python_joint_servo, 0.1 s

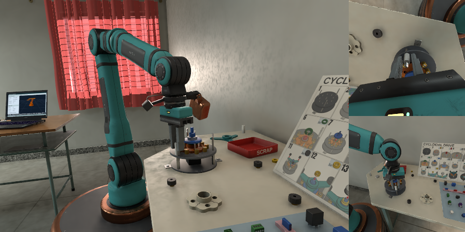R joints 42 -15 127 0 68 -87, 368 -281 79, 0 0 -100, -70 72 0, 24. Camera 491 -923 282, -19 97 -17, 98 18 -6
arm.servo_j([0.740, -0.264, 2.217, -0.001, 1.185, -1.513])
arm.gripper.move(0.024)

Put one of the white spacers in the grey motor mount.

arm.gripper.move(0.029)
